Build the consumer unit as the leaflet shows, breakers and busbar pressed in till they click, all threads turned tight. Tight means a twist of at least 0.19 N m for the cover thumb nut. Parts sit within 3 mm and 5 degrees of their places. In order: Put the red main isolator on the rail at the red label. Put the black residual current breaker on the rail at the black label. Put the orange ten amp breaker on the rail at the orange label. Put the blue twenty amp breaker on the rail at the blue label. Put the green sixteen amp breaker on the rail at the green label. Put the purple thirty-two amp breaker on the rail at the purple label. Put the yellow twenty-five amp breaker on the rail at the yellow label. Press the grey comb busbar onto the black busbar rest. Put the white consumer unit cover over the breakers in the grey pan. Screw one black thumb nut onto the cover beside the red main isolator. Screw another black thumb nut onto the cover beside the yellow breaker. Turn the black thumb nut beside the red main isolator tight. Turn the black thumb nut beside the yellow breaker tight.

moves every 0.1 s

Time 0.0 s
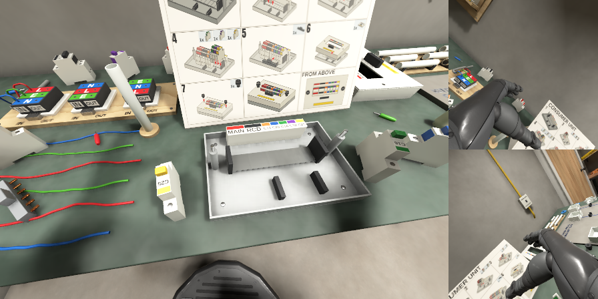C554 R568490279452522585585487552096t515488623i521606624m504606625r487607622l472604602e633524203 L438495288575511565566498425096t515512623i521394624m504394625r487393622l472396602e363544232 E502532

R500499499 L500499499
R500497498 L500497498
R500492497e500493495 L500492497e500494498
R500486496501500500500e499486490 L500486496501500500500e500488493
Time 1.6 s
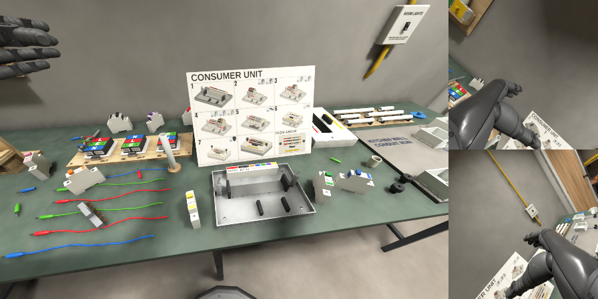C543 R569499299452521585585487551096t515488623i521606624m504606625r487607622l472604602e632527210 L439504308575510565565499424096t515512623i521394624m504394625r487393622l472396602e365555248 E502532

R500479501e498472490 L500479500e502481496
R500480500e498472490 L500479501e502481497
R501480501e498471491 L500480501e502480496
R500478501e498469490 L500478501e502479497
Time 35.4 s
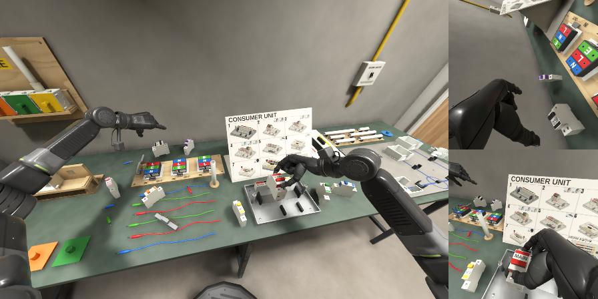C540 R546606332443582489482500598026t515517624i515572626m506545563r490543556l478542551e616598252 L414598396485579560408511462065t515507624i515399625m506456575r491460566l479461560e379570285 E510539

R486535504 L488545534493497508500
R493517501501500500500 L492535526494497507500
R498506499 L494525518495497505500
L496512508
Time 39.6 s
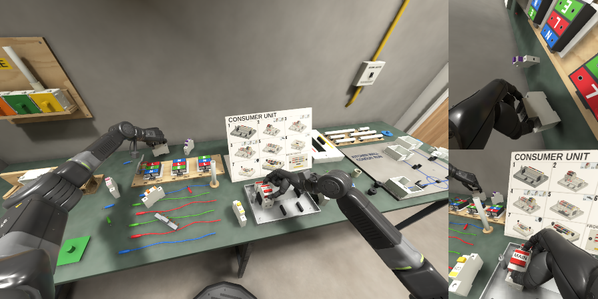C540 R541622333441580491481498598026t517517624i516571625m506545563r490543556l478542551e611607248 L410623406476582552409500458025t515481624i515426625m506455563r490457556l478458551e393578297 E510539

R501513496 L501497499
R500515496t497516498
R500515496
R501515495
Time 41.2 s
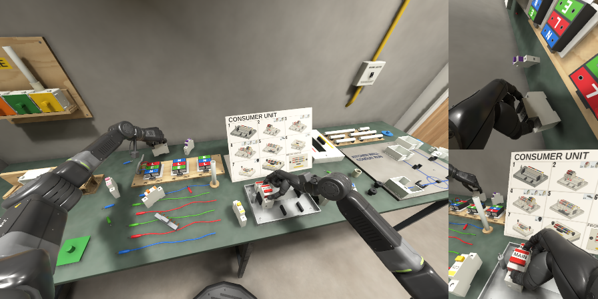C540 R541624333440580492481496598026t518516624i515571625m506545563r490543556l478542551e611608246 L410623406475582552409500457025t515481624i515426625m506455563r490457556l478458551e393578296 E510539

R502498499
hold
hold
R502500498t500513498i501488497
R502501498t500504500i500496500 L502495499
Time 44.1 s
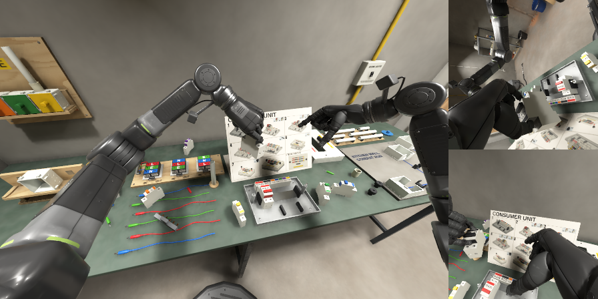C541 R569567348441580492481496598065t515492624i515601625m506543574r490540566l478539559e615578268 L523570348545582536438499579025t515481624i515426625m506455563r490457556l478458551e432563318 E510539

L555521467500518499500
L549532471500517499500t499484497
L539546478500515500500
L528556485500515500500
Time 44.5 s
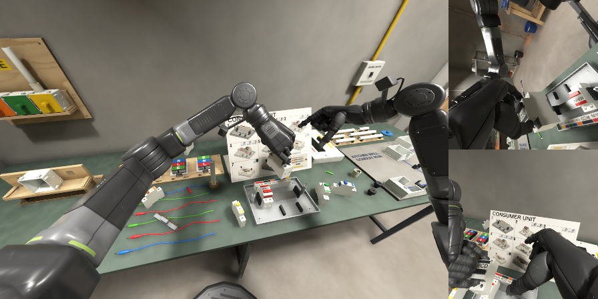C540 R569568348441580492481496598065t515492624i515601625m506543574r490540566l478539559e615579268 L546583335553582522461500592025t514481624i515426625m506455563r490457556l478458551e449569319 E510539

L515564494500514500500e521528491
L505565500500513499500e515526491
L498556503500510499500
L495544502500507500500
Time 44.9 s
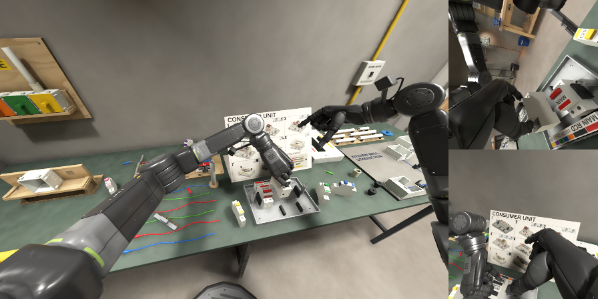C541 R569568348441580492481496598065t515492624i515601625m506543574r490540566l478539559e615579268 L551608333556582512478501598025t514481624i515426625m506455563r490457556l478458551e456579315 E510539

L494532500501504500500
L494523498
L496512498
L497504498
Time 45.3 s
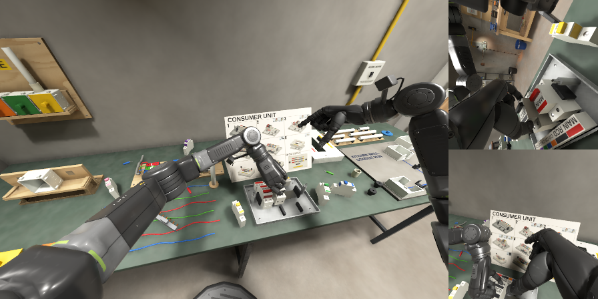C540 R569568348441580492481496598065t515492624i515601625m506543574r490540566l478539559e615579268 L549618333556582511482500598025t514481624i515426625m506455563r490457556l478458551e456584313 E510539

Lt502484497
hold
hold
hold
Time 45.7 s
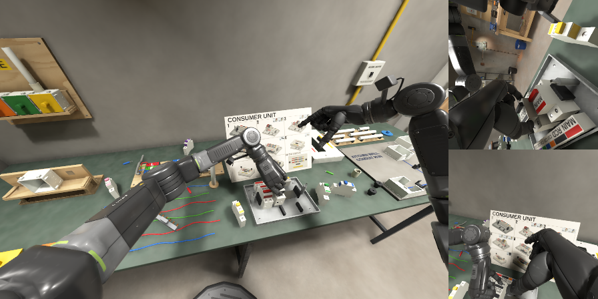C540 R569568348441580492481496598065t515492624i515601625m506543574r490540566l478539559e615579268 L549619333556582511481500598025t515481624i515426625m506455563r490457556l478458551e456585313 E510539

hold
R497498499 L498498499
L497498499
hold
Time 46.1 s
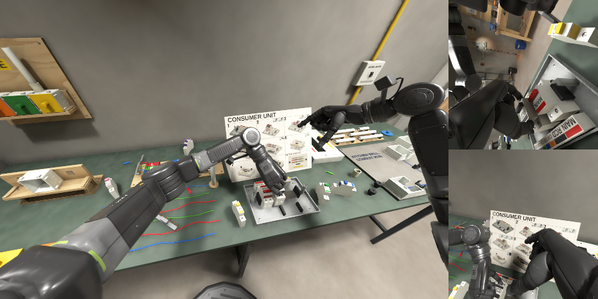C540 R568568348441580492481496598065t515492624i515601625m506543574r490540566l478539559e615579268 L549619333556582511481500598025t515481624i515426625m506455563r490457556l478458551e455585313 E510539

R498499499
hold
hold
L498498499
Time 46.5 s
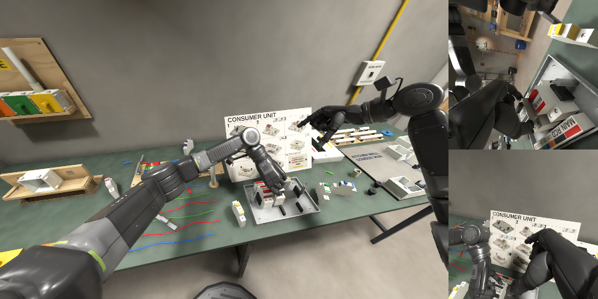C540 R568568348441580492481496598065t515492624i515601625m506543574r490540566l478539559e615579268 L548619333556582511481500598025t515481624i515426625m506455563r490457556l478458551e455585313 E510539

L497498500
L495498500
L495498500
L495499500499499500500
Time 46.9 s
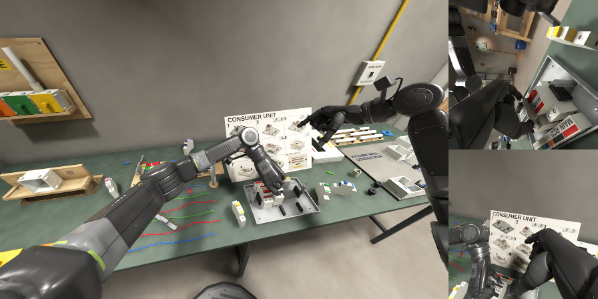C540 R568568348441580492481496598065t515492624i515601625m506543574r490540566l478539559e615579268 L547619334556582511481500598025t515481624i515426625m506455563r490457556l478458551e454585313 E510539

L496501499
L497504499
L498505498
L499505498
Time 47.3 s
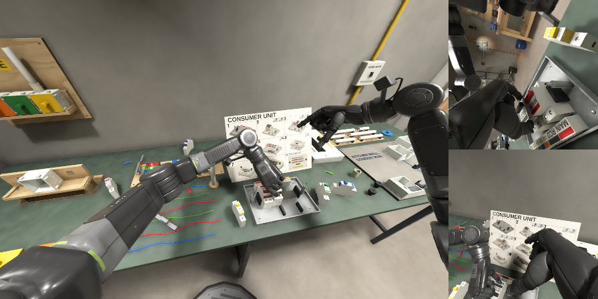C540 R568568348441580492481496598065t515492624i515601625m506543574r490540566l478539559e615579268 L547621334556582510481501598025t515481624i515426625m506455563r490457556l478458551e454586313 E510539

L499504498
L499504499
L499504500
L499505500
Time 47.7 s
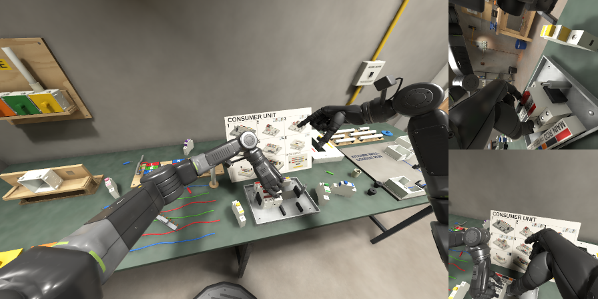C540 R568568348441580492481496598065t515492624i515601625m506543574r490540566l478539559e615579268 L547623333556582510481501598025t515481624i515426625m506455563r490457556l478458551e454587312 E510539

L498505499
L498507499
L499508500
L499510500
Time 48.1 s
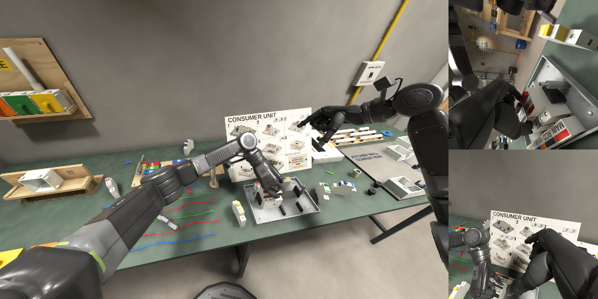C540 R569568349441580492481496598065t515492624i515601625m506543574r490540566l478539559e615579269 L547624334557582511481501598025t513481624i514426625m506455563r490457556l478458551e454587313 E510539

L499512500
L499514500
L499514500t506485498
L498515501t505485498
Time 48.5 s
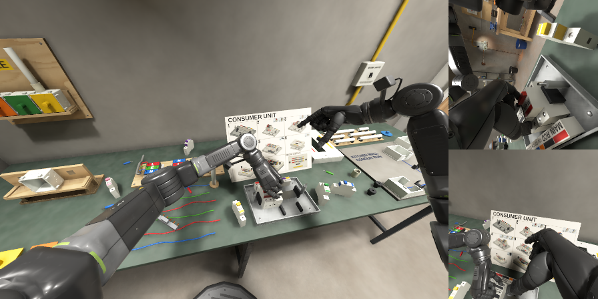C540 R569568349441580492481496598065t515492624i515601625m506543574r490540566l478539559e615579269 L547625334558581510481501598025t511480624i514426625m506455563r490457556l478458551e455588313 E510539

L498517501
L498519501
L499521501
L500500501500500500500
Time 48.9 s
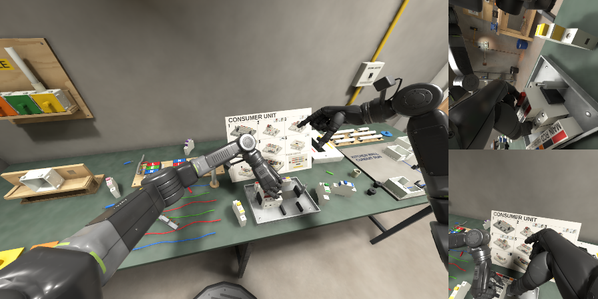C540 R569568349441580492481496598065t515492624i515601625m506543574r490540566l478539559e616579270 L548625334559580510481502598025t511481624i514426625m506455563r490457556l478458551e455589313 E510539

L500499501501500502500
L501500501
hold
hold
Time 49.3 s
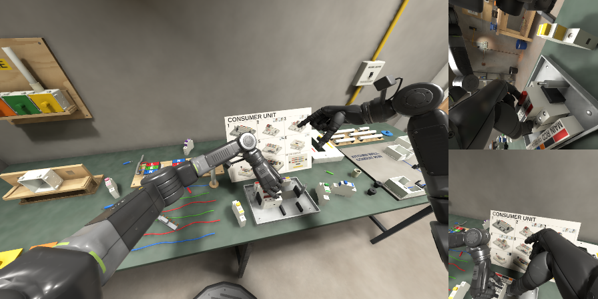C540 R569568349441580492481496598065t515492624i515601625m506543574r490540566l478539559e615579269 L547624334557581510481501598025t514480624i515426625m506455563r490457556l478458551e454588312 E510539

hold
L499500501500500501500t502485497
L499499500
L499499500
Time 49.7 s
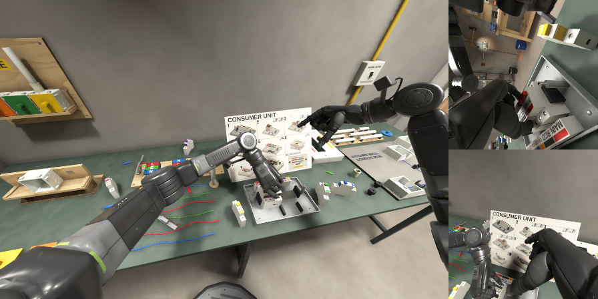C540 R569568349441580492481496598065t515492624i515601625m506543574r490540566l478539559e615579269 L547624334557582510481501598025t514480624i515426625m506455563r490457556l478458551e455588312 E510539

L499499500
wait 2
R498493499503499496500 L499501500t500489498i501513498
R497486499507497491500 L499502500t500496500i500504500
R495478499511496486500 Lt500501500i500499500
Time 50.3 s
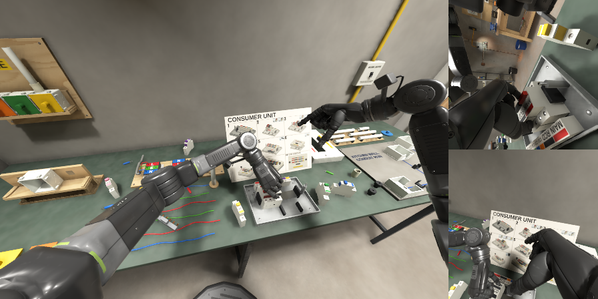C540 R568566349445583494479493598065t515492624i515601625m506543574r490540566l478539559e615577269 L547624334557582510481501598025t513480624i515425626m506455563r490457556l478458551e455588312 E510539

R494475499513495483500 Lt500501500i500499500
R492472499514495483500 Lt500502500i500499500
R490473499515494483500 L499499499t500503500i500498500
R487475499516493483500 L499495499t501506500i501495500m500500502r500501501l500501501
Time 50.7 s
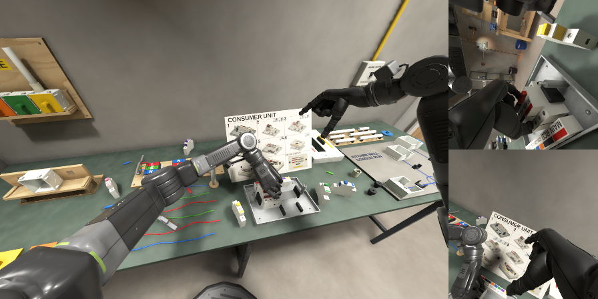C540 R567557349462592506471483594065t515492624i515601625m506543574r490540566l478539559e614570272 L547624334557582510481501598028t513482624i515423626m506455563r490457556l478458551e455588312 E510539

R484477500517493483500 L499489499t501511500i500488500m500501506r500503503l500501504
R480479501517493484500 L499477499501499500500t501515500i500485500m500502507r500502506l500501503
R477484502517492486500 L497465498502498501500t501517500i500484500m500501507l501501505
R474490503518491487500 L487454494505495501500t501515500i500488500m500500505r500500503l501501504e480482510
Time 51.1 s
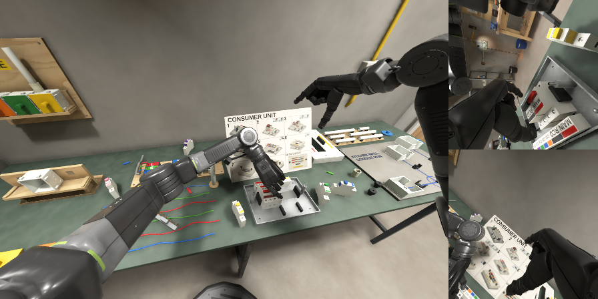C540 R562549350482595524457470585065t515492624i515601625m506543574r490540566l478539559e613566275 L547619334557582511480500598048t514496625i515408626m506457569r490460561l478460555e453585313 E510539

R472495503518490487500 L475450489507492502500m500499504r500500502l501501504e462482509
R470501503518489488500 L458457483509489502500r500500502l500500502
R469505503517487489500 L446469479508488502500r500500502
R469511504515485489500 L439481477505488501500r500500502l500500501
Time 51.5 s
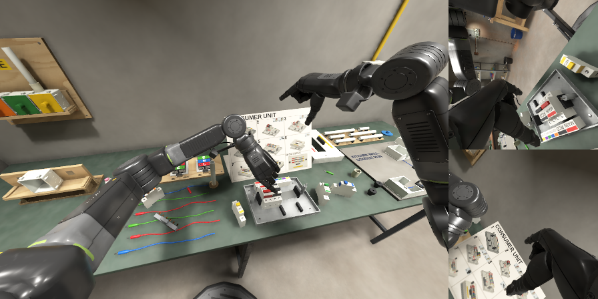C540 R552548353493589545441460570065t515492624i515601625m506543574r490540566l478539559e610569277 L535602330552581526469490595064t515508624i515401626m506456574r490460564l479461559e434580315 E510539

R468514504513484489500 L438489477502489500500r500500502
R468519504510482489500 L437495477498490498500
R468521504506480489500 L436499478495491498500e433503469
R468523504501479489500 L437501478493493497500e435500464
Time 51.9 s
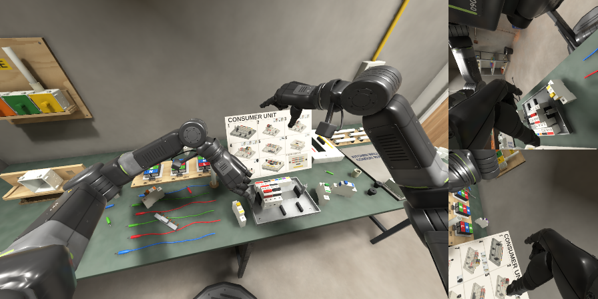C540 R540554355494581558421461547065t515492624i515601625m506543574r490540566l478539559e607573279 L511598322548580535455488588064t515508624i515401626m506456574r490460566l479461560e408581306 E510539

R468523505498480488500 L442502480492495497500
R469525504496480487500 L453502484493497497500
R469527504496481487500 L466502489495498498500
R469531503497481486500 L482501494
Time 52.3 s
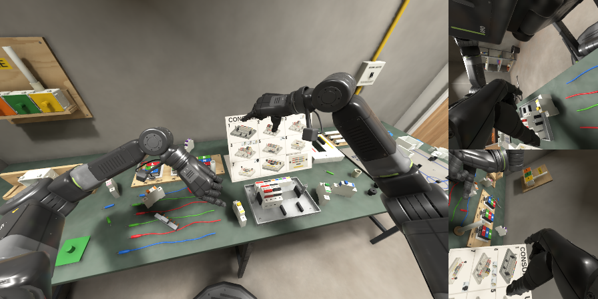C540 R526565357493585552405479521065t515492624i515601625m506543574r490540566l478539559e599572286 L490598315549581531448499586064t515508624i515401626m506456574r490460566l479461560e390580293 E510539

R467535502499481486500 L494500497
R466538500503481487500
R467539500506482490500
R473535498507485493500
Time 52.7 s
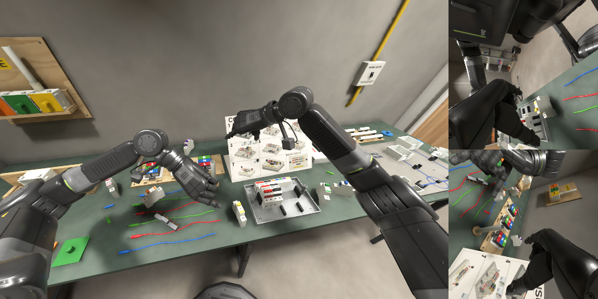C540 R513580358495585553400496495065t515492624i515601625m506543574r490540566l478539559e589575291 L488599314549582530448500586064t515508624i515401626m506456574r490460566l479461560e388580291 E510539

R481525498506490497500
R491513498504495499500
R498504498
hold
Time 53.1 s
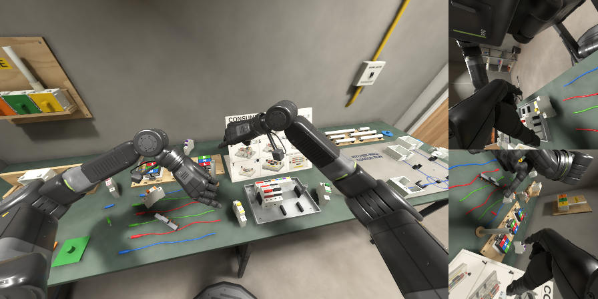C540 R507587358492582557401500486065t515492624i515601625m506543574r490540566l478539559e587579291 L488599314549582530448499586064t515508624i515401626m506456574r490460566l479461560e388580291 E510539

hold
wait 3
R503499499 L502500499
hold
hold
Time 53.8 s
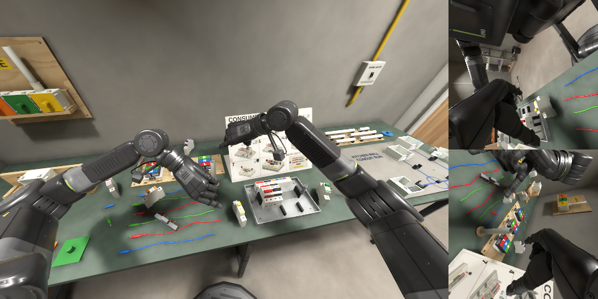C540 R508587358492582557401500486065t515492624i515601625m506543574r490540566l478539559e587579290 L488599314549582530448499586064t515508624i515401626m506456574r490460566l479461560e389580292 E510539

hold
hold
B500499506
B500496516
B500492529
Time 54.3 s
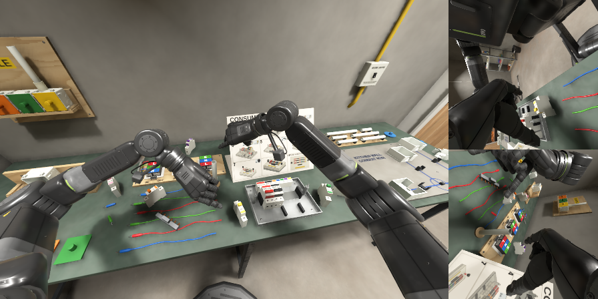C540 R508587358492582557401500486065t515492624i515601625m506543574r490540566l478539559e588579290 L488599314549582530448500586064t515508624i515401626m506456574r490460566l479461560e389580291 E510539

B500489542
B501486553
B501484562
B501482569
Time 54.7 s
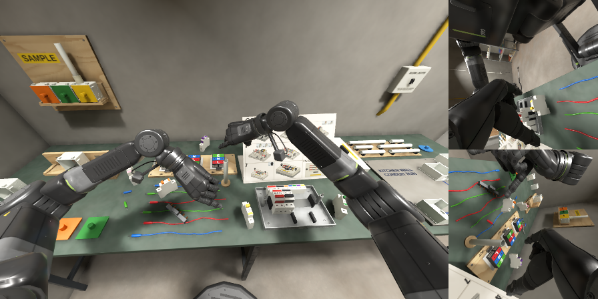C540 R508587358492582557401500486065t515492624i515601625m506543574r490540566l478539559e588579290 L488599314549582530448499586064t515508624i515401626m506456574r490460566l479461560e389580292 E510539

B502480574
B502479579
B502479581
B501480579
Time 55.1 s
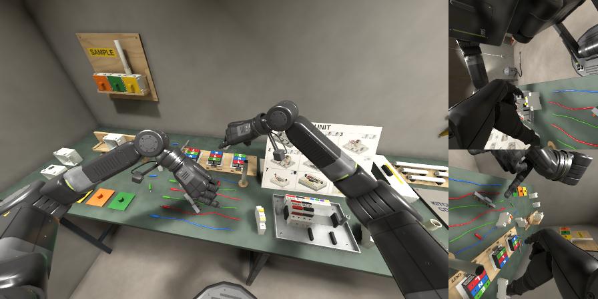C540 R508587358492582557401500486065t515492624i515601625m506543574r490540566l478539559e587579290 L488599314549582530448499586064t515508624i515401626m506456574r490460566l479461560e389580292 E510539

B501480576
B501481570
B502483563
B501486555
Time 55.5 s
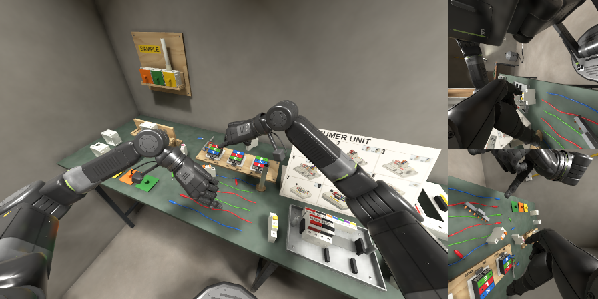C540 R508587358492582557401500486065t515492624i515601625m506543574r490540566l478539559e587579291 L488599314549582530448499586064t515508624i515401626m506456574r490460566l479461560e389580292 E510539

B501489543
B500492531
B500495519
hold
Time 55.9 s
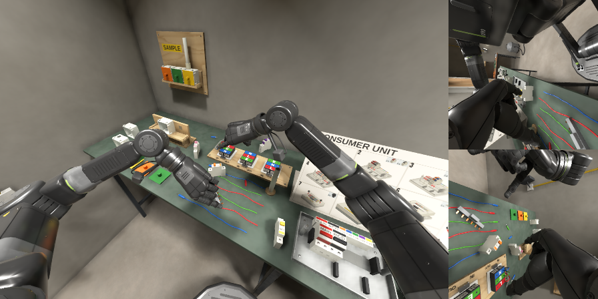C540 R508587358492582557401500486065t515492624i515601625m506543574r490540566l478539559e587579291 L488599314549582530448499586064t515508624i515401626m506456574r490460566l479461560e388580291 E510539

hold
hold
hold
hold
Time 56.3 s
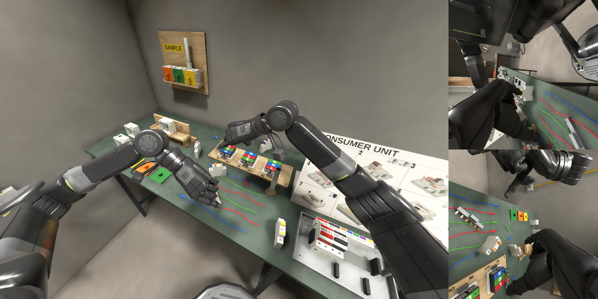C540 R508587358492582557401500486065t515492624i515601625m506543574r490540566l478539559e587579290 L488599314549582530448500586064t515508624i515401626m506456574r490460566l479461560e389580291 E510539

R495508501501499504500
R488519504503498507500
R480532508503496510500
R475538511503496509500
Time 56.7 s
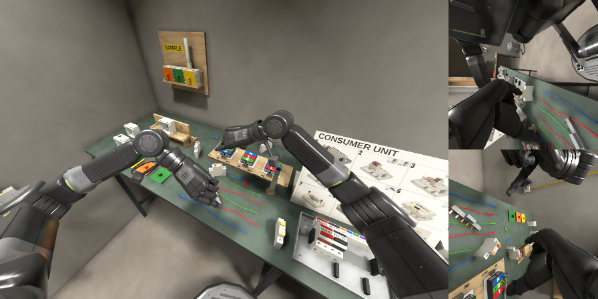C540 R503594360484579559402493484065t515492624i515601625m506543574r490540566l478539559e585585289 L488599314549582530448499586064t515508624i515401626m506456574r490460566l479461560e388580292 E510539

R472541511500498502500
R472538510498501494500
R477529508498502491500
R484520505499502492500
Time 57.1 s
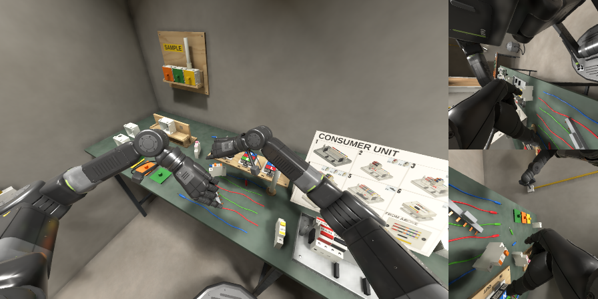C540 R493609365486581557402496483065t515492624i515601625m506543574r490540566l478539559e575589290 L488599314549582530448499586064t515508624i515401626m506456574r490460566l479461560e389580291 E510539

R493510502499502495500
R499502500500501498500
hold
hold
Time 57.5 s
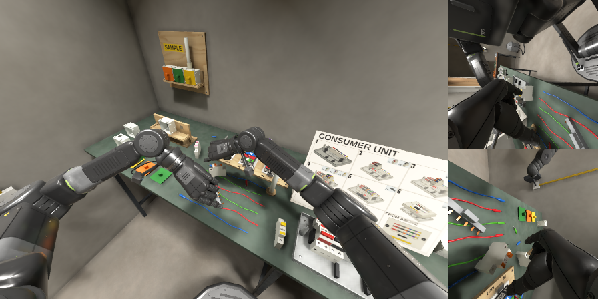C540 R491612366491582557401500485065t515492624i515601625m506543574r490540566l478539559e572589292 L488599314549582530448499586064t515508624i515401626m506456574r490460566l479461560e389580292 E510539

hold
R500511498t500507500i500495500 L514506495503499502500
R500522498t500512500i500490500 L529514490506498503500
R500528498t500512500i500489500 L547519482508497502500
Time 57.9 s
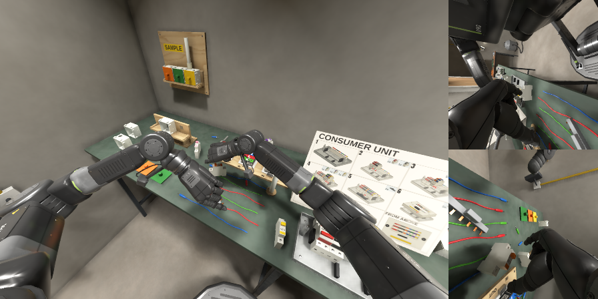C540 R491616365491582557401500484055t515499624i515595626m506543574r490540566l478539559e572591291 L493602313547582534447495585064t515508624i515401626m506456574r490460566l479461560e393582294 E510539

R501524499t500512500i500489500 L557518478508497501500
R501518499t499513500i500488500 L563514475503499498500
R501511499500500500500t500513500i500489500 L565509477498501496500
R501504499t500510500i500489500 L565508485494502496500
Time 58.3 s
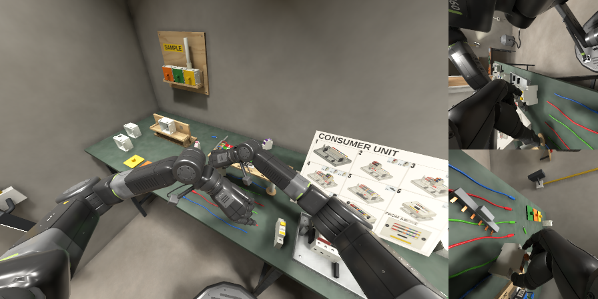C540 R491624365491582557401500484031t515515624i515580626m506543574r490540566l478539559e571594289 L516608305547579538446492584064t515508624i515401626m506456574r490460566l479461560e410590303 E510539

R500501499t500501500i500496500 L562508494493502498500
Rt500502499i500495499m500500499r500500499l501500500 L550509503494502500500
Rt501509498i501490498m500500497r500500497l501500498 L535509508496501501500
Rt501514497i502485497 L517506507
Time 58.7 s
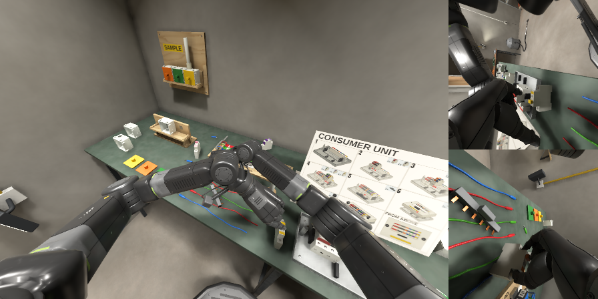C540 R490625365491582557401500485026t515518624i515574625m506543573r490540565l479539559e570594289 L535612305549582531448499585064t515508624i515401626m506456574r490460566l479461560e429594308 E510539

R500498498m500500497r500500497l501500497
R499495498t501515498i502484497m500500497r500500497 L500499499
R499492499m500500497r500500497l501501498
Ri501485497m500500497r500500497l500500498
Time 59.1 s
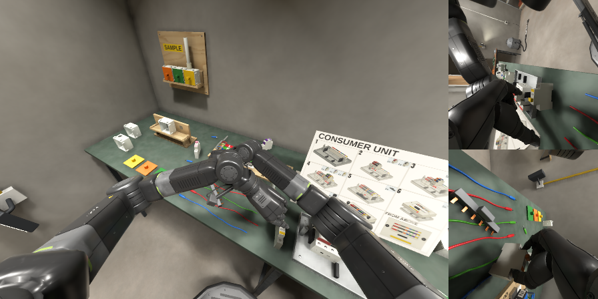C540 R490624365491582557401500484025t515519624i516574625m506543569r490540561l479539556e571594289 L537612305549582530448500585064t515508624i515401626m506456574r490460566l479461560e431594308 E510539

R501496499m500500497l500500498
R501498499t501516497m500500497r500501497l500500498
hold
R500498499m500501498l500501498
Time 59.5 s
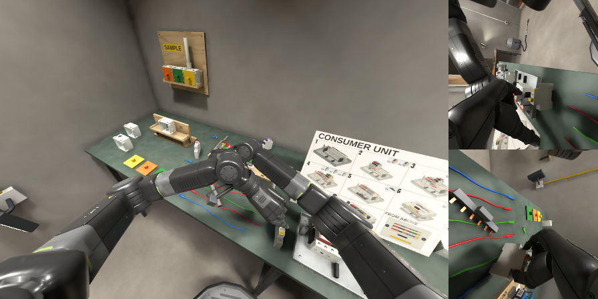C540 R490623365491582557401500485025t515519624i515573625m507544565r490541558l479540552e571594289 L537612305549582530448500585064t515508624i515401626m506456574r490460566l479461560e431594308 E510539

Rm500501498r499501498
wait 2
Rm500501499r500502499l500501499
R500495499
R500483499
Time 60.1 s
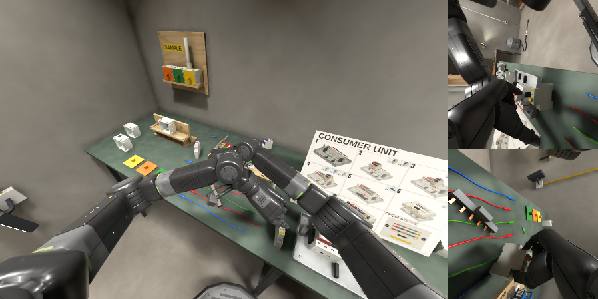C540 R490623365491582557401500485026t515519624i515573625m506545563r490543556l478541551e571593289 L537612305549582530448500585064t515508624i515401626m506456574r490460566l479461560e431594308 E510539

R501468502
R502452511
R503443520
R507437526
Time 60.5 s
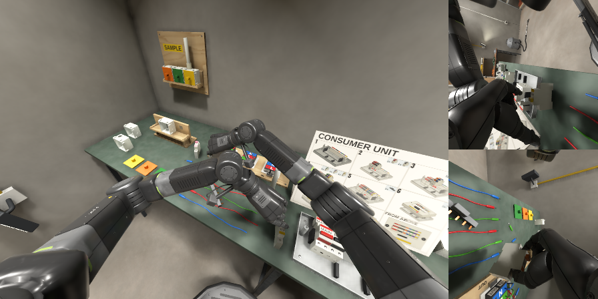C540 R491607370491582557401500485026t515519624i515573625m506545562r490543556l478542550e569585294 L537612305549582530448500585064t515508624i515401626m506456574r490460566l479461560e431594308 E510539

R512437525
R519438516
R526437506e510462507
R531440492
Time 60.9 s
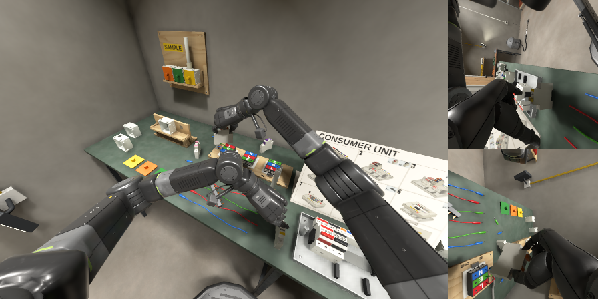C541 R499580376491582557401500484026t515519624i515573625m506545562r490543556l478542550e569570298 L537612305549582530448500585064t515508624i515401626m506456574r490460566l479461560e431594308 E510539

R534442481 L501499499
R534450471
R533456467
R526467469
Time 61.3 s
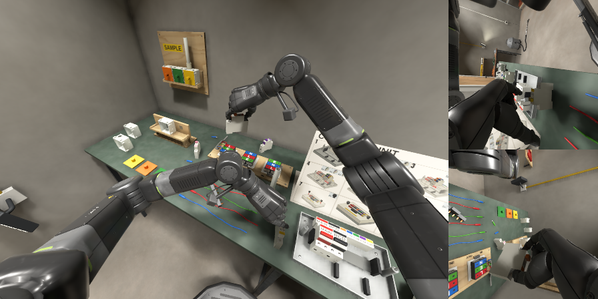C540 R512561366491581557401500484026t515519624i515573625m506545562r490543556l478542550e580562297 L537612305549582530448500585064t515508624i515401626m506456574r490460566l479461560e431594308 E510539

R518478475
R509488486
R503495494
hold
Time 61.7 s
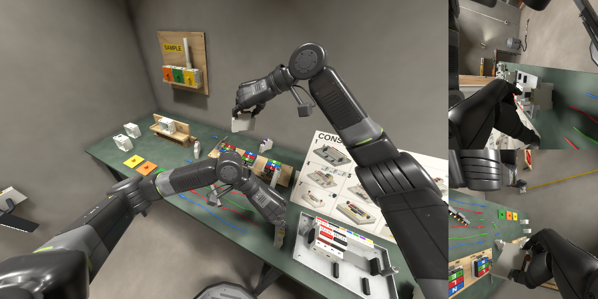C540 R515557361491582557401500484026t515519624i515573625m506545562r490543556l478542550e585561295 L537612306549582530448500585064t515508624i515401626m506456574r490460566l479461560e431594308 E510539

hold
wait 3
R499499499
hold
hold
